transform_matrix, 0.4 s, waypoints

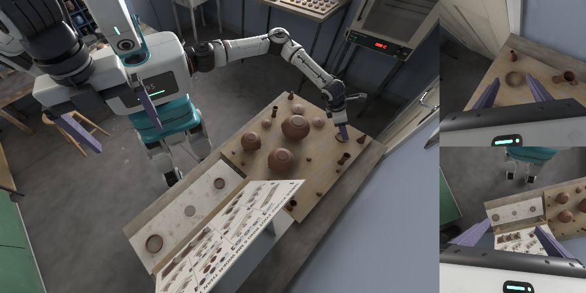R 437 -54 497, 0 0 -100, 0 100 0, 128. L 442 740 71, 27 41 -87, 84 -54 1, 74. Base. Camera 766 70 836, -53 13 -84, 37 93 -9
right matrix: -1.000 0.000 0.002 0.437 0.000 1.000 0.002 -0.054 -0.002 0.002 -1.000 0.497; gripper: 0.128
left matrix: 0.469 0.840 0.273 0.442 0.731 -0.543 0.414 0.740 0.496 0.005 -0.868 0.071; gripper: 0.074
base: 0.000 0.000 0.000

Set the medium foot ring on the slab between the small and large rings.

right matrix: -1.000 0.000 0.002 0.437 0.000 1.000 0.001 -0.054 -0.002 0.001 -1.000 0.497
left matrix: 0.470 0.840 0.271 0.448 0.725 -0.543 0.423 0.748 0.503 -0.002 -0.864 0.030
